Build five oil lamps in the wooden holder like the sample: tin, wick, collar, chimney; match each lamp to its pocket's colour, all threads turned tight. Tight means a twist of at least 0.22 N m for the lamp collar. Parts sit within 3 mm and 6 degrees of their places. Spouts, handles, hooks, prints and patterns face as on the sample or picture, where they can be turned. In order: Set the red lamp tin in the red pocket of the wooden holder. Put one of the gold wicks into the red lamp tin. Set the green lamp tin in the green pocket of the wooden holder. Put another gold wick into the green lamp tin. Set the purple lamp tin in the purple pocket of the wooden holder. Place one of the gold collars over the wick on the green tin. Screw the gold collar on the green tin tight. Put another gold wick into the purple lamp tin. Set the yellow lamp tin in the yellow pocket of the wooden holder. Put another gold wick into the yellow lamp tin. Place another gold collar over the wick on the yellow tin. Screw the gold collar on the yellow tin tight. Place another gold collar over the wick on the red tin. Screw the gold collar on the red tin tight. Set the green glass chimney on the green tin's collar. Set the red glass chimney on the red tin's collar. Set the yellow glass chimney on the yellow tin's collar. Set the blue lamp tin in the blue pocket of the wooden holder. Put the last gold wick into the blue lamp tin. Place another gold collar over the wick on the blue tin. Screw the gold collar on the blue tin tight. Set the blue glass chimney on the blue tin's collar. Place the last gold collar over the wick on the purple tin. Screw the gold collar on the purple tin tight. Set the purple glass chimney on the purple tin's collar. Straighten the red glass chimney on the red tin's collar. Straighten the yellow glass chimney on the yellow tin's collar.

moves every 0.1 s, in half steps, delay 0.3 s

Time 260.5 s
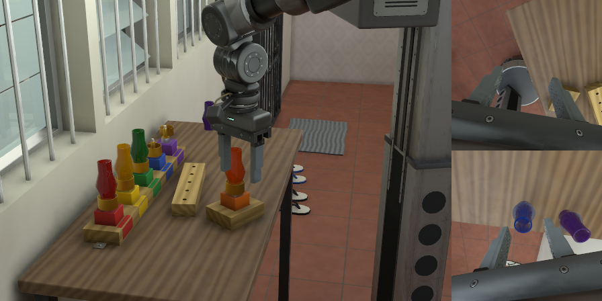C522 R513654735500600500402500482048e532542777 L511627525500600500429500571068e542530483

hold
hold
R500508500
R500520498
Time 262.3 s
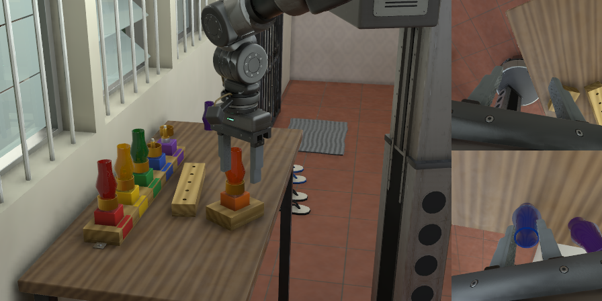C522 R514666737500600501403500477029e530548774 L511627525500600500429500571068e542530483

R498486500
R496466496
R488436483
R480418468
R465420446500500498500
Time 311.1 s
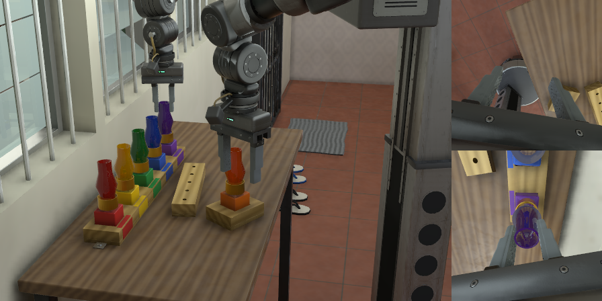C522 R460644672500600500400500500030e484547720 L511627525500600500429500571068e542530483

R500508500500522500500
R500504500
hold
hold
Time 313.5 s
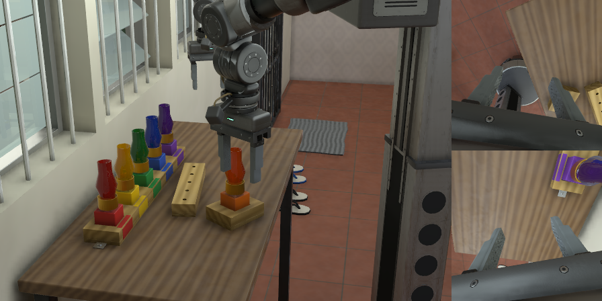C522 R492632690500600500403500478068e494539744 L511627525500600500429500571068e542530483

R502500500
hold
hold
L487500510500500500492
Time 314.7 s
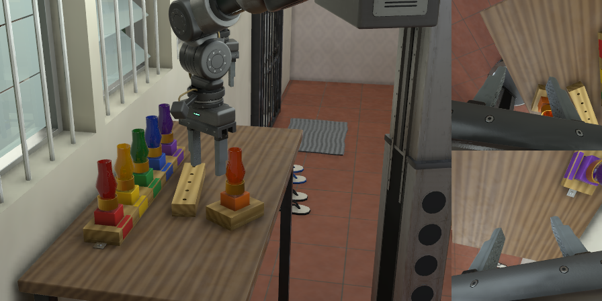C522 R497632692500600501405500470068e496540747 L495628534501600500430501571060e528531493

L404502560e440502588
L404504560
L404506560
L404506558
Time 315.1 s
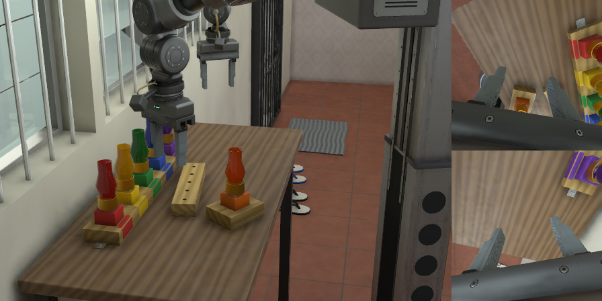C522 R497632692500600501405500470068e496540747 L473628548501600500430500572060e514532509

L406508557500502500500
L412512553
L421514547
L444516535e491534632
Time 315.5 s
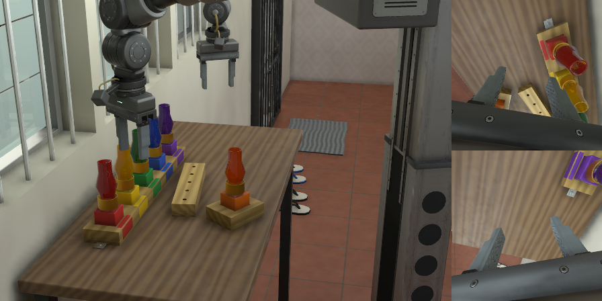C522 R497632692500600501405500470068e496540747 L453630560501600500431500572060e502534530

L466514520e501532595
L485508506498502502500e504522548
L494504499
hold
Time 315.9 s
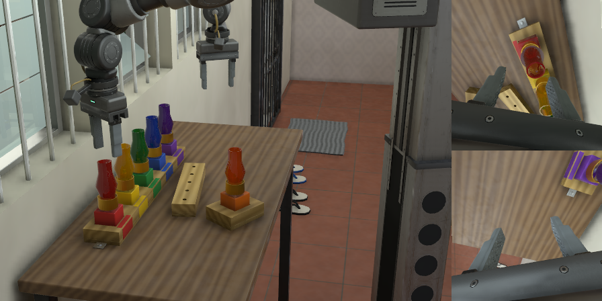C522 R497632692500600501405500470068e496540747 L439632569501600500431500573060e497540560

hold
hold
L498508502492498499500
L497512506486498498500e510520549
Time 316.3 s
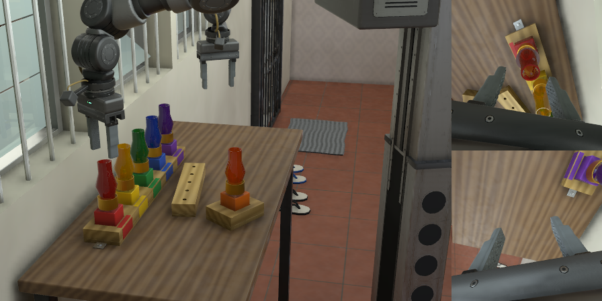C522 R497632692500600501405500470068e496540747 L438633570500600500432500573060e498543567

L499510508488500497500e504508534
L500504502e501496506
Le500498498
hold
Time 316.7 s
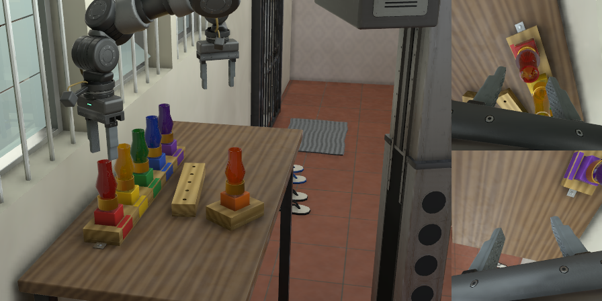C522 R497632692500600501405500470068e496540747 L438635571501600494431505572060e498546572

hold
hold
hold
hold
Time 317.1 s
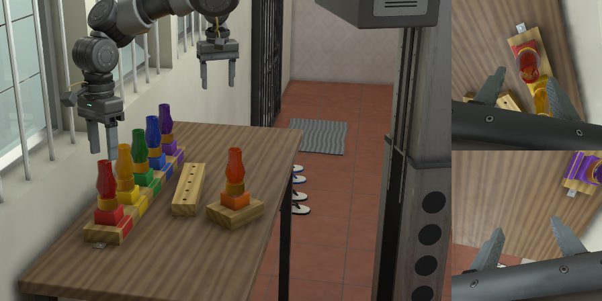C522 R497632692500600501405500470068e496540747 L438635570502600493431506572060e498545573

hold
Re498500502 Le497498494
Re498502502 Le495498489
R500498500e498506504 L500498500e492498485
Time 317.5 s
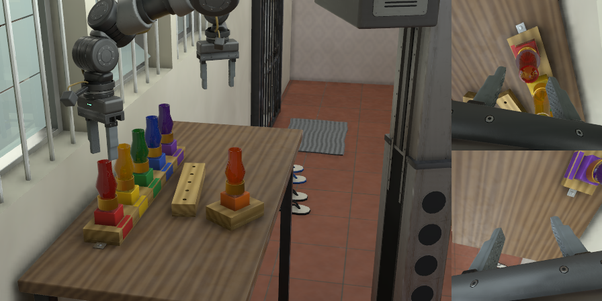C522 R497632692500600501405500470068e496540747 L438635571502600493431506572060e498545573

Re498508504 Le492498485
Re498510504 Le494500483
Re498510504 Le494502483
Re500512504 Le494504483
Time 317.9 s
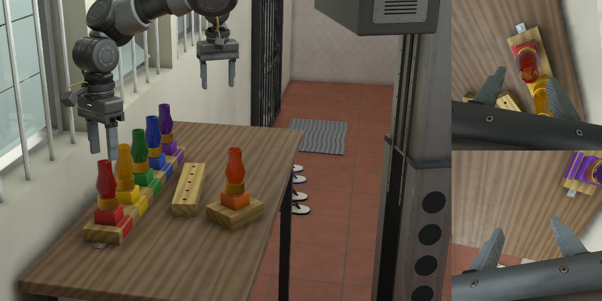C522 R497632692500600501405500470068e496540747 L438635571502600493431506572060e497545571

Re500512504 Le496504484
Re500512504 Le496506486
Re500512504 Le499508488
Re502512504 Le499508490
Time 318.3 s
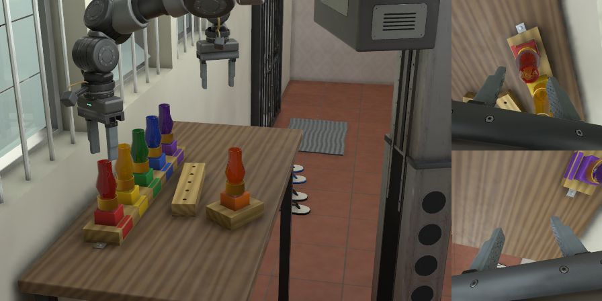C522 R497632692499600500405500470068e495543748 L438635571502600493431506572060e496545568

Re502510504 Le501506490
Re502508502 Le499508494
Re502506502 Le500508496
R500502500
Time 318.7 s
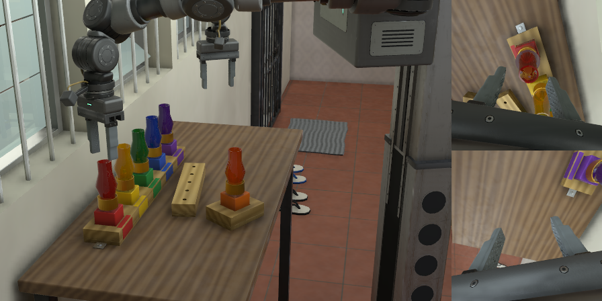C522 R497632692499600501405500470068e496545749 L438635571502600493431506572060e496547565

L502502500
hold
hold
hold
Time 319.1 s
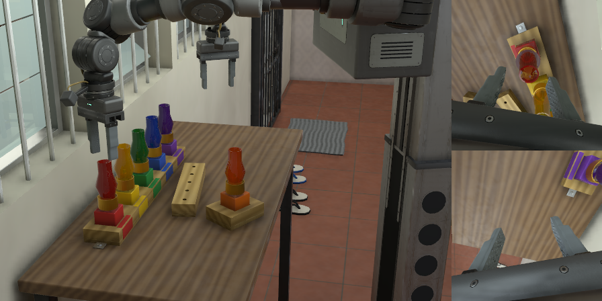C522 R497632692499600501405500470068e496547749 L438635571502600493431506572060e496548564

L500508498498500498500
L498514500
L498524502
L498530502
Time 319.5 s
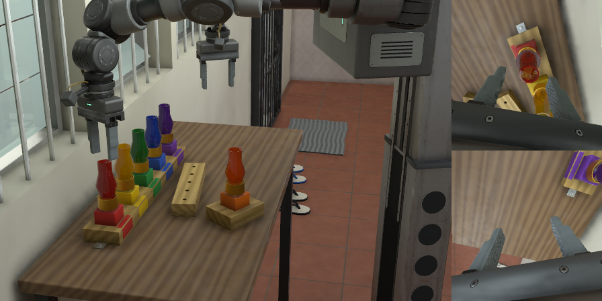C522 R497632692500600501405500470068e496547749 L438635571502600493431506572060e496548564

L500534498
L500530498
L502522500
L500514500500500500463
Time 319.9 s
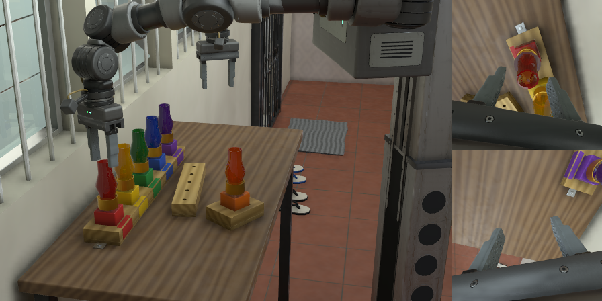C522 R497632692500600501405500470068e496547749 L437641571503600492431508572060e496552567

L500508500
L500506500
hold
L500502500
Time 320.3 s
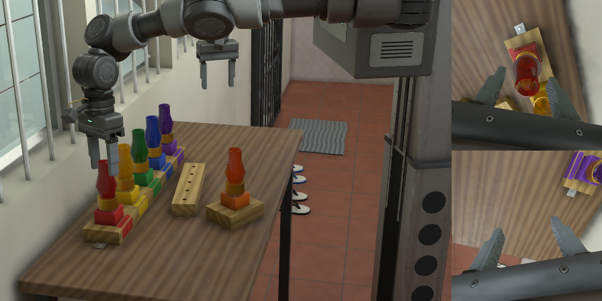C522 R497632692500600501405500470068e496547749 L437645570503600492431508572060e496556568

hold
hold
hold
L500500500500500500490
hold
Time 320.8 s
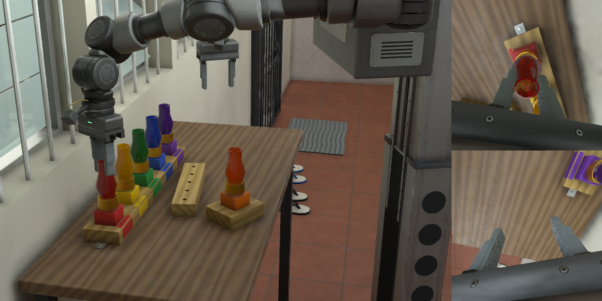C522 R497632692500600501405500470068e496547749 L437645571503600492431508572030e496557569

hold
L502502498502500500500
L502500498506500501500
L504502496508500503500
L504500496510500503500
L502500496508500503500
L502500496506502501500
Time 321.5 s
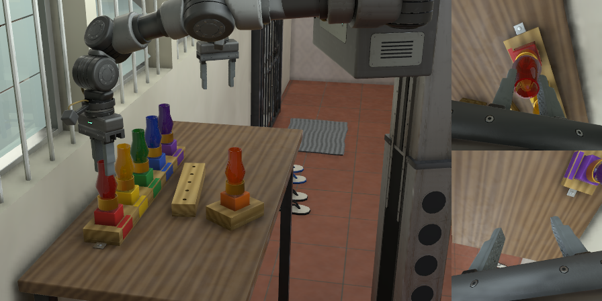C522 R497632692500600501405500470068e496547749 L437645570502600493431506572030e496556567

L502506498504516502500
L502510500502528500500
L502508502500522500500
L502506502
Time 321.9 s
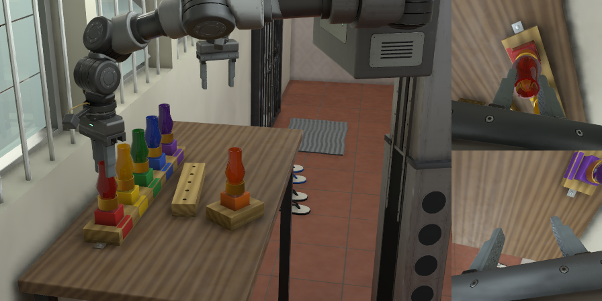C522 R497632692500600501405500470068e496547749 L438645570500600499431501573030e496554559

L502506500500506498500
hold
hold
L502506500500504500532
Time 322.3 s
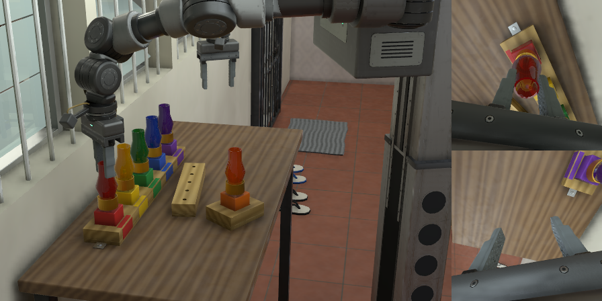C522 R497632692500600501405500470068e496547749 L438645569499600500440500580030e496553557

hold
hold
hold
hold
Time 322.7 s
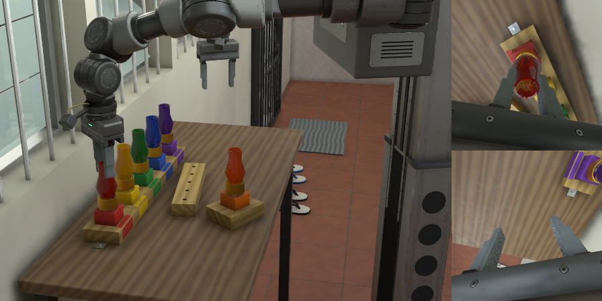C522 R497632692500600501405500470068e496547749 L438645569500600500441500580030e496554557

hold
L500496500
L498482500500498500500
L498464500e500484496
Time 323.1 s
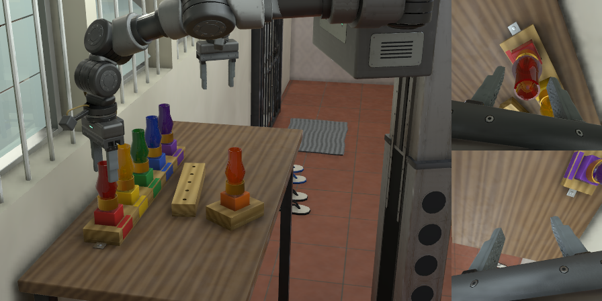C522 R497632692500600501405500470068e496547749 L438646569500600500442500581062e496554557

L500440500500498500500
L502426502
L506430517
L510454537
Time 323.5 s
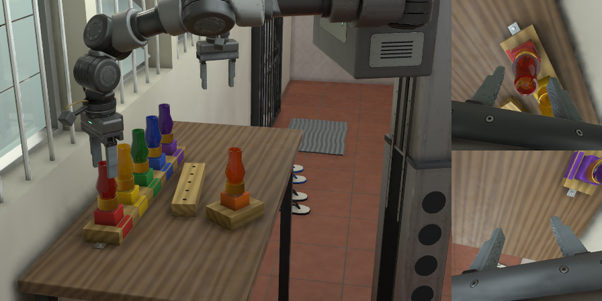C522 R497632692500600501405500470068e496547749 L438643570500600500441500581062e496552557

L516484565500498498500
R500500500 L518504586500498498497
L521516592
L520518582
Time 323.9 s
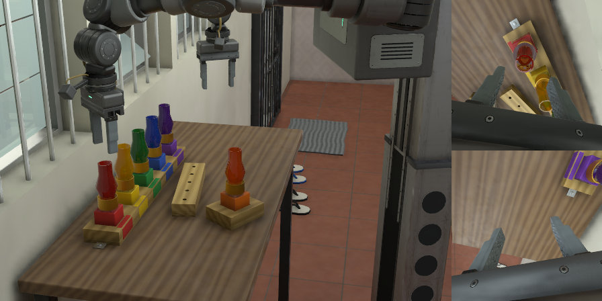C522 R497632692500600501405500470068e496547749 L439630573500600500441500581062e496543556

L515516561
L508510537
L504504518
hold
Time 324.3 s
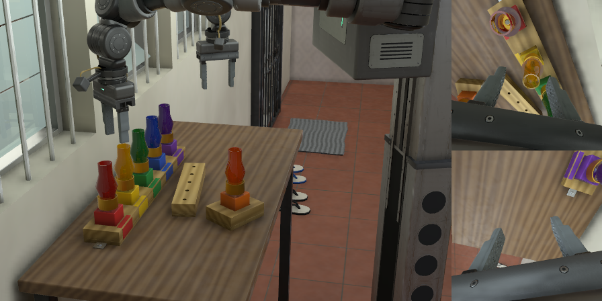C522 R497632692500600501405500470068e496547749 L442632590501600500440501580059e496545565

hold
hold
L501508494505500505500
L501514492511500509500
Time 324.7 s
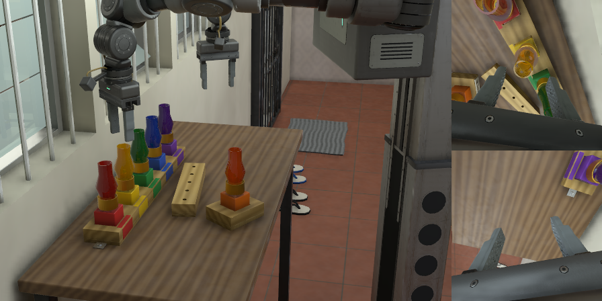C522 R497632692500600501405500470068e496547749 L444633595500600500440500580059e496546568

L503518492511498509500
L502520496
L502526500502500502500
L500530502
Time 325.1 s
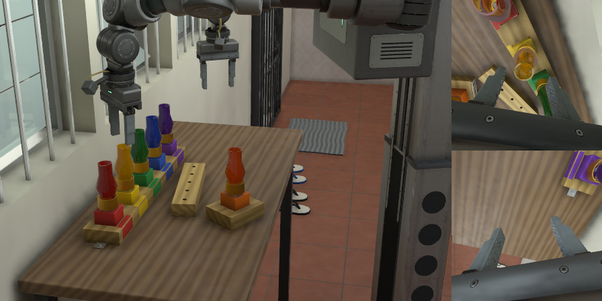C522 R497632693500600501405500470068e496547749 L444635595497600503440496580059e496546562

L500532500
L500528500
L500520498
L500512500500500500464
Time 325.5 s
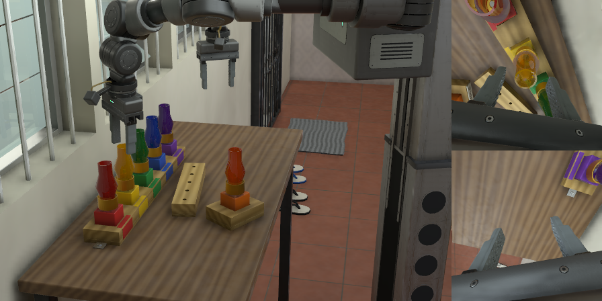C522 R497632692500600501405500470068e496547749 L444641594495600506440493580059e496550558

L500506500
L500504502
hold
hold
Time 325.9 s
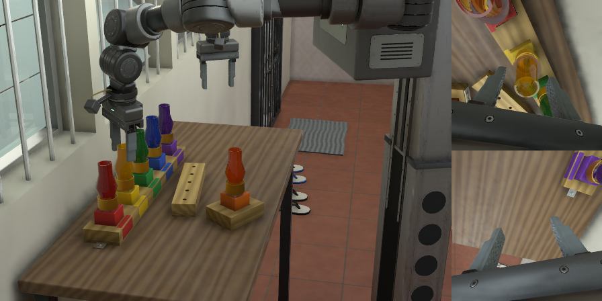C522 R497632692500600501405500470068e496547749 L444645594495600506440493580059e496553559

L500500498
hold
L500500498500500500492
hold
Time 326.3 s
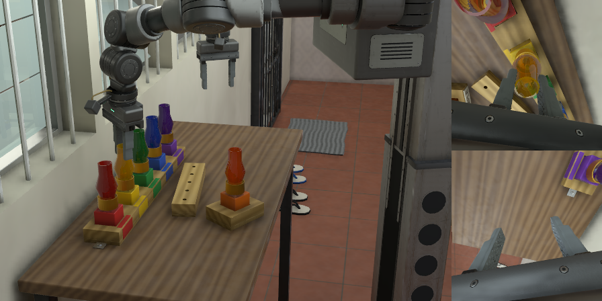C522 R497632692500600501405500470068e496547749 L444645594495600506440493580029e496553560

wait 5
L500500500498500498500
L500500500496500498500
L500500502494500497500
L498500504493500495500
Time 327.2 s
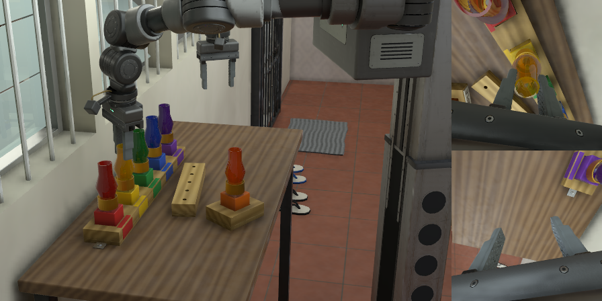C522 R497632692500600501405500470068e496547749 L444645594496600506440493580029e496553560

L498500504493500495500
L498500504494502497500
L500506502496516498500
L502512500500528500500
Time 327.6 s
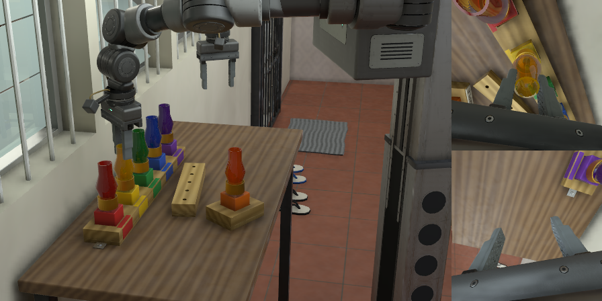C522 R497632692500600501405500470068e496547749 L444645595499600502440498580029e496554565

L502508500500522500500
hold
L500506500500502498500
hold
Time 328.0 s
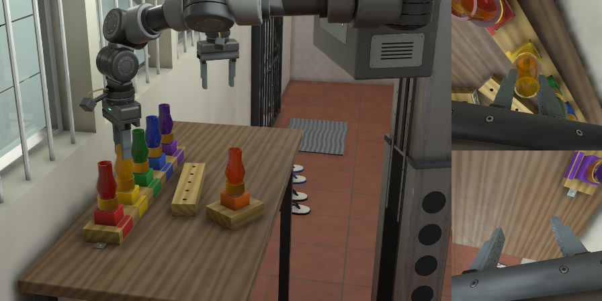C522 R497632692499600501405500470068e496547749 L444645595499600500449499586029e496554569

hold
hold
L502506500500502500533
hold
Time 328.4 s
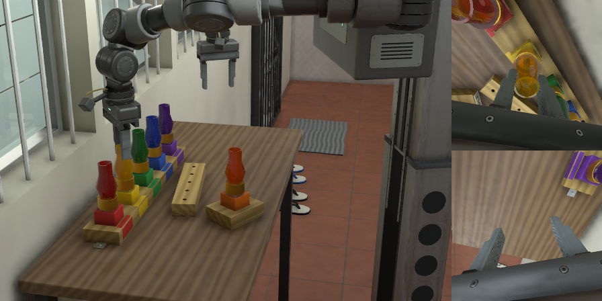C522 R497632692500600501405500470068e496547749 L443645595500600500451500587029e496554570

hold
hold
hold
hold
L500496500
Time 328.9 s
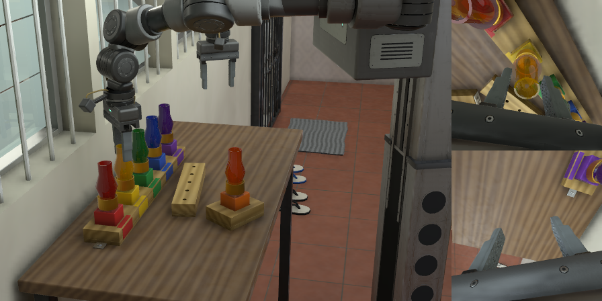C522 R497632692500600501405500470068e496547749 L444646595500600500451500587050e496554569

L500482498500498500500
L500464498
L500440498
L504426496
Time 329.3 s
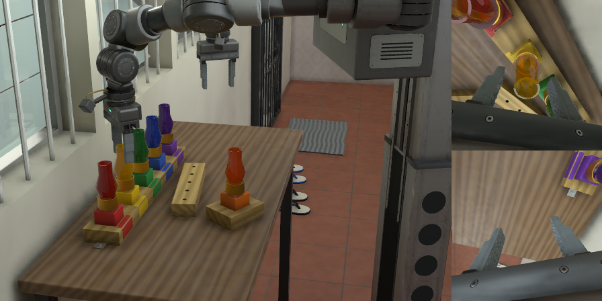C522 R497632692500600501405500470068e496547749 L444646595500600500452500587062e496554569

L516432482500504500500
L532452466500508500500
L552474444500512500500e511456404
L566488428502514498506
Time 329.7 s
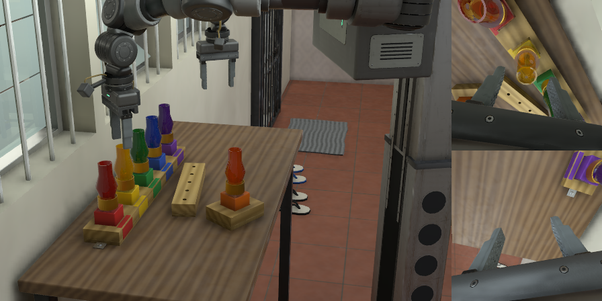C522 R497632692500600501405500470068e496547749 L444635595499600500451500587062e496546567

L575500419502514498500
L575502421500514500500
L576506423500516500500
L574508423500516498500
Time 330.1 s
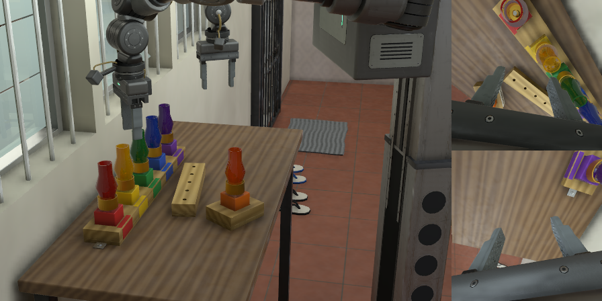C522 R497632692500600501405500470068e496547749 L453629585499600500458500591062e498537548

L568512428500516498500
L561512436500516498500
L545512454500512498500
L527512473500506498500
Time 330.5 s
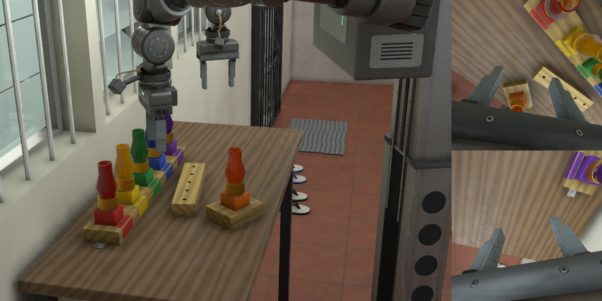C522 R497632692500600501405500470068e496547749 L468630569499600500467500595068e505536526

L513508488e507498489
hold
hold
hold
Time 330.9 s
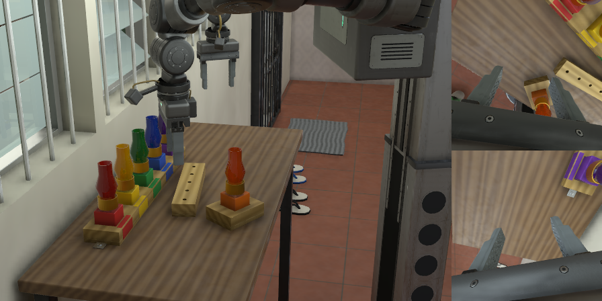C522 R497632692500600501405500470068e496547749 L478632559500600500475500597068e511536515

hold
hold
hold
hold
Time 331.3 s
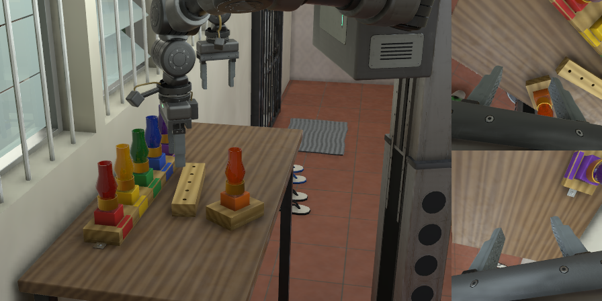C522 R497632692500600501405500470068e496547749 L478632558500600500475500597068e511536515

hold
hold
hold
hold
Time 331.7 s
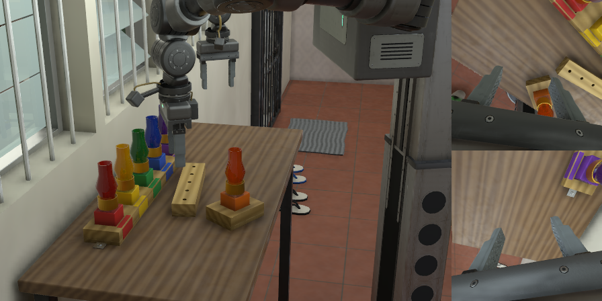C522 R497632692500600501405500470068e496547749 L478632558500600500475500597068e511536515

hold
hold
hold
hold
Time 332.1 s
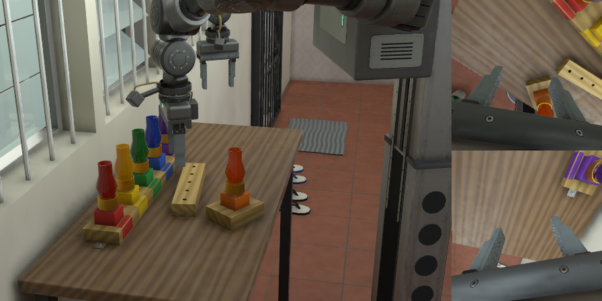C522 R497632692500600501405500470068e496547749 L478632558500600500475500597068e511536515

done
